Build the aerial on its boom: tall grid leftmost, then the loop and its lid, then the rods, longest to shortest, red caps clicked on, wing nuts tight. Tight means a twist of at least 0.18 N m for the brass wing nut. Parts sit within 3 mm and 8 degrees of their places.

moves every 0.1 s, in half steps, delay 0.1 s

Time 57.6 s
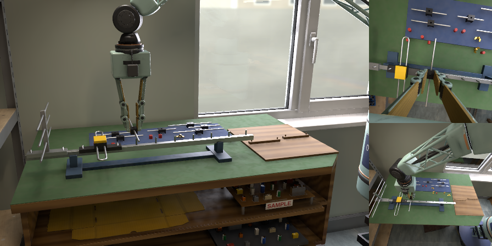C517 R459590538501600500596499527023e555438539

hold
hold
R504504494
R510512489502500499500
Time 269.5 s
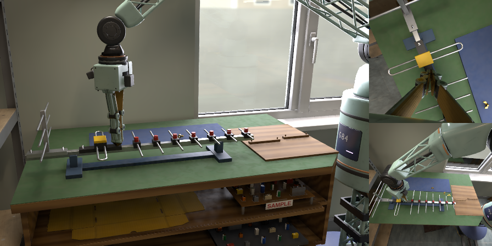C517 R446598531500600500523500597003e543447548

R500500500500582500500
R501500502500582500500
R501500502500584500500
R501500502500584500500
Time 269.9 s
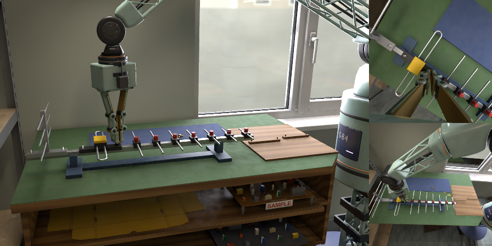C517 R446598530500600500579500561003e543447548

R501500502500582500500
R501500502500582500500
R501500502500582500500
R501500502500582500500
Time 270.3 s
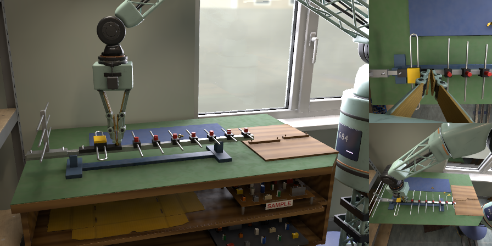C517 R446598530500600500600500504003e543447548

R501500502500584500500
R503500501500584500500
R503500501500584500500
R503500501500584500500
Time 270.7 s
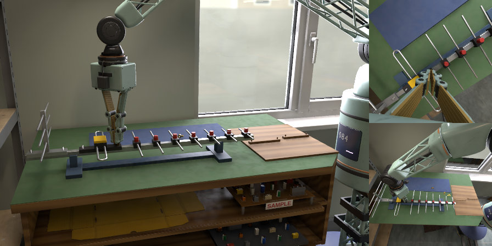C517 R446598530500600500585500448003e543447548

R503500501500560500500
R503500501499528498500
hold
hold
